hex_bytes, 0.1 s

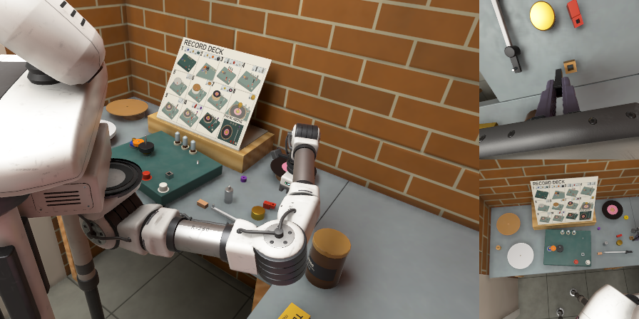R 200 624 782, 0 100 1, 57 -1 82, 11. Base. Camera 719, 4 52 85, 100 -8 0

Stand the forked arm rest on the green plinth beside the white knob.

9057C57D47FA802811FFF800800800
